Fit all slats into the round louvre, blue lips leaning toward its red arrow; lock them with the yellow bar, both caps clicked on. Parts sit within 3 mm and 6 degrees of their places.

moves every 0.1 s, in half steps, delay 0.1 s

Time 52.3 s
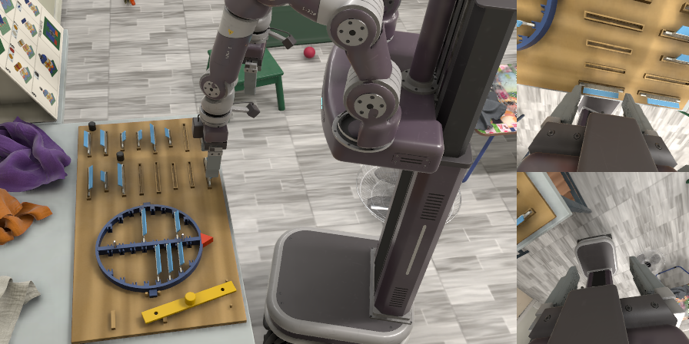C545 R514749581501600500515500599094e537625584 L490759513494600499483500599077e517636508

L503520499
hold
hold
hold
hold
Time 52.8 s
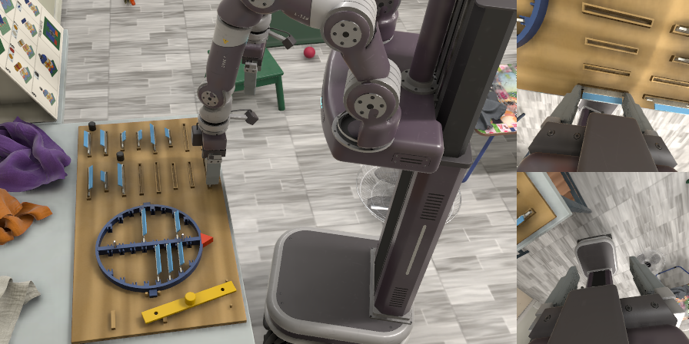C545 R514749581501600500515500599094e537625584 L490761512495600499483500599077e515638508

hold
hold
L501500498
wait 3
L502498501500500500487
hold
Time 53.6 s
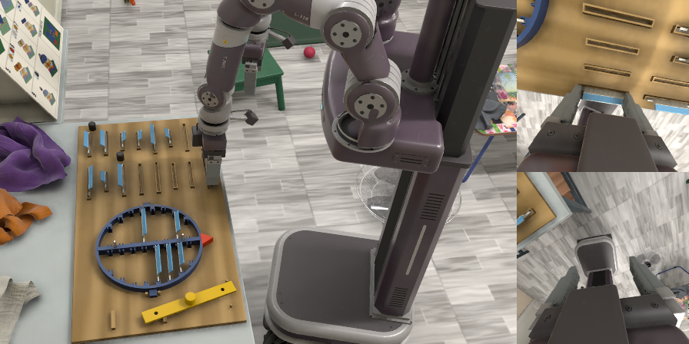C545 R514749581501600500515500599094e537625584 L490762512495600499483500599075e515638508

hold
L503498499500500500492
hold
hold
L502484501
L501468498
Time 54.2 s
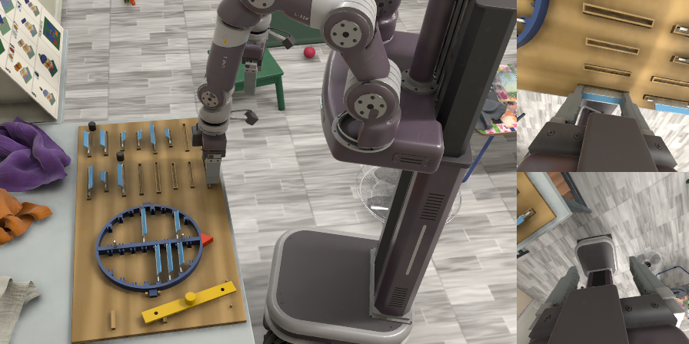C545 R514749581501600500515500599094e537625584 L490760512495600499483500599069e516637508

L496454491
L491448479501500498500
L478458450500500496500
L461474423499500493500
L451488403500498491500
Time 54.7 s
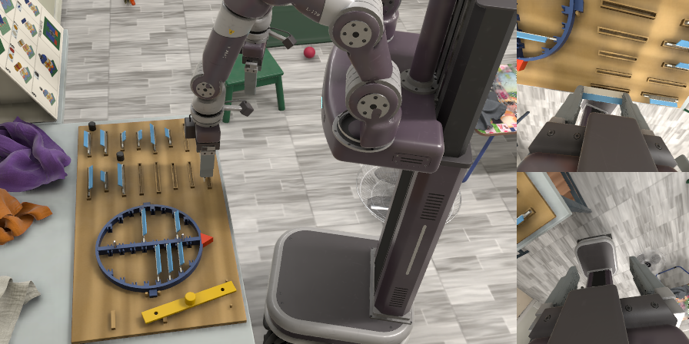C545 R514749581501600500515500599094e537625584 L485750502498600500483499599069e519631500

L448496392501498489500
L449500391499500490500
L451504396498500492500
L461512416499500493500
L471520438
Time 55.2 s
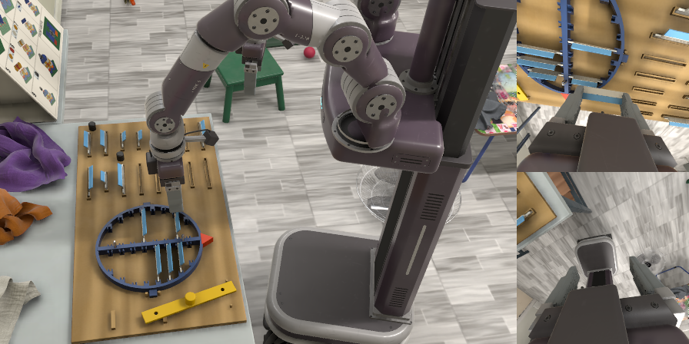C545 R514749581501600500515500599094e537625584 L471750476508600502482499598069e510640484

L483524465498500499500
L494526487498500499500
L499518497
L501508498
hold
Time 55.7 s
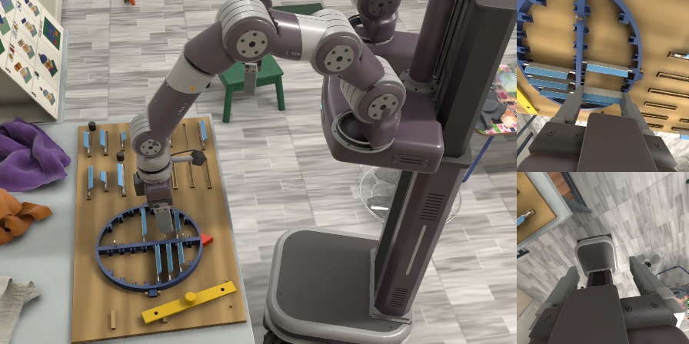C545 R514749581501600500515500599094e537625584 L468756471508600502483500598069e507645480

L503500502
hold
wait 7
L503500502
L505502503
L505502503
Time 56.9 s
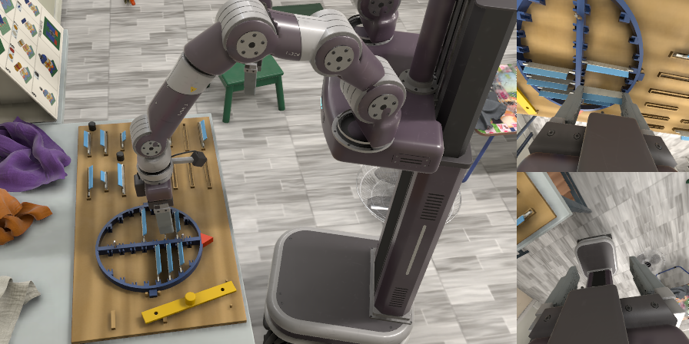C545 R514749581501600500515500599094e537625584 L469756471508600502483500598069e507645481

L502504501
L501504498
L503506499
L503508502
L503508502
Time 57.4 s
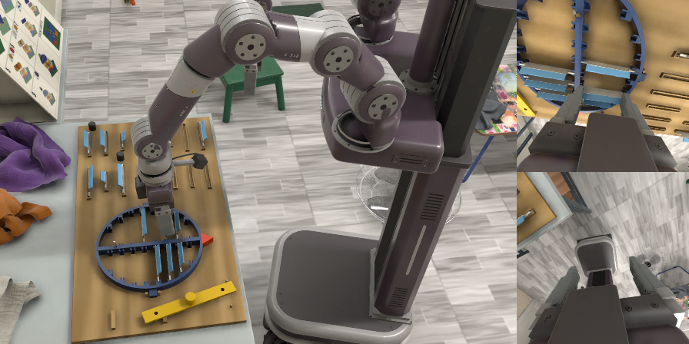C545 R514749581501600500515500599094e537625584 L469758471508600502483500598069e506647480

L505508503
L505506503
hold
L505500503499500497500
hold
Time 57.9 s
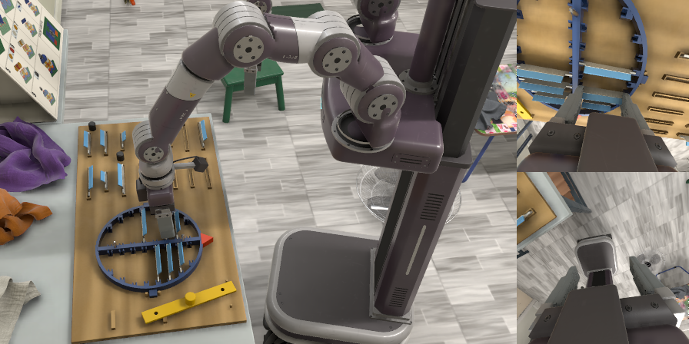C545 R514749581501600500515500599094e537625584 L469760471508600501483500599069e506648480

hold
L502498501500500500500
hold
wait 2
L502496501500500500510
L502496501500500500508
